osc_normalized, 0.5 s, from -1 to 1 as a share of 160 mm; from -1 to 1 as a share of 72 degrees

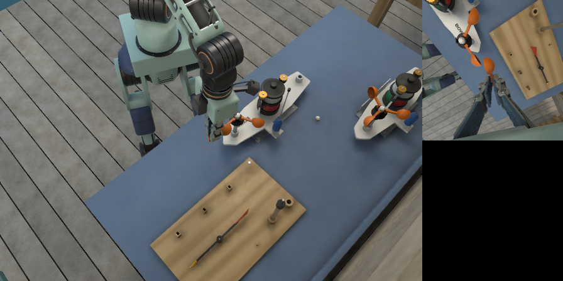R 457 47 232, 1 -4 -100, 99 15 1, 7. Base. Camera 867 -96 1004, -45 15 -88, 31 95 0

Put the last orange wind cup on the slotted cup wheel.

[-0.385, 0.370, 0.029, 0.005, 0.013, 0.628, 1.00, 0.000, 0.000, 0.000]
